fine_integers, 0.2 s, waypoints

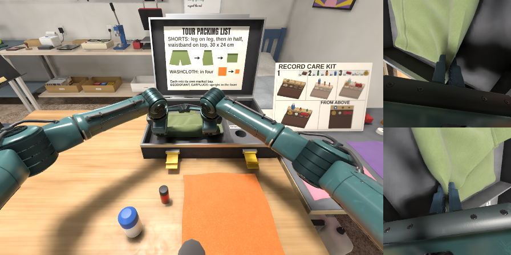R 657 -61 839, 46 1 -89, 89 -1 46, 8. L 653 112 840, 46 -1 -89, -89 0 -46, 8. Base. Head 0 38. Camera 116 0 1268, 79 0 -62, 0 -100 0
65684,-6133,83934,19606,19536,4953,788,65286,11178,83983,-19570,19538,-4886,793,0,0,0,3,6628

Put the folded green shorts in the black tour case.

64795,-6174,83104,19767,19695,4716,540,64344,11141,83190,-19730,19697,-4652,544,22,-27,-2,181,6553
